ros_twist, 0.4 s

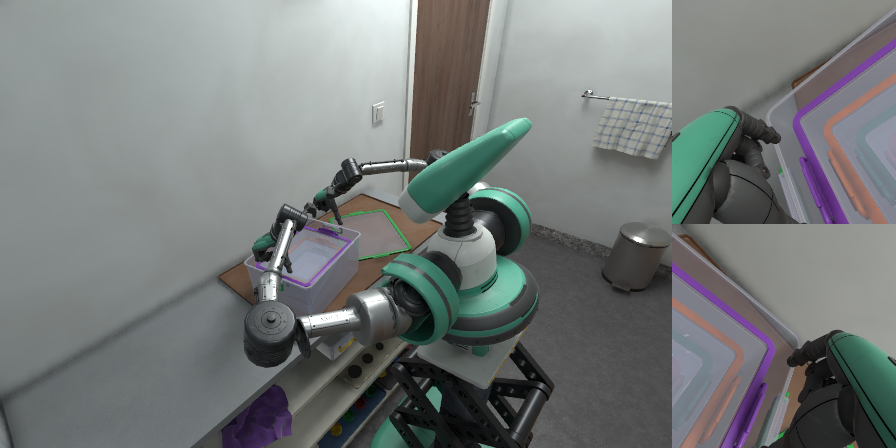R 559 -24 201, 1 -4 -100, 98 21 0, 65, tips 15 -7 124, 15 101 125, 6 43 74, -10 40 66, -21 39 60. L 502 251 197, -1 2 -100, -98 -20 0, 65, tips 15 7 124, 14 -101 125, 7 -44 74, -10 -41 66, -21 -39 59. Base. Camera -248 710 866, 61 -59 -54, -72 -69 -6

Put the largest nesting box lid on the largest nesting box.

right_twist: {linear: {x: -0.001, y: 0.000, z: 0.034}, angular: {x: 0.00, y: 0.00, z: 0.00}}
right_gripper: {position: 0.065}
right_thumb: {thumb_x: 0.000, thumb_y: 0.000, thumb_z: 0.000}
right_index: {index_x: 0.000, index_y: 0.000, index_z: 0.000}
right_middle: {middle_x: 0.000, middle_y: 0.000, middle_z: 0.000}
right_ring: {ring_x: 0.000, ring_y: 0.000, ring_z: 0.000}
right_little: {little_x: 0.000, little_y: 0.000, little_z: 0.000}
left_twist: {linear: {x: 0.001, y: 0.000, z: 0.034}, angular: {x: 0.00, y: 0.00, z: 0.00}}
left_gripper: {position: 0.065}
left_thumb: {thumb_x: 0.000, thumb_y: 0.000, thumb_z: 0.000}
left_index: {index_x: 0.000, index_y: 0.000, index_z: 0.000}
left_middle: {middle_x: 0.000, middle_y: 0.000, middle_z: 0.000}
left_ring: {ring_x: 0.000, ring_y: 0.000, ring_z: 0.000}
left_little: {little_x: 0.000, little_y: 0.000, little_z: 0.000}
cmd_vel: {linear: {x: 0.000, y: 0.000}, angular: {z: 0.000}}
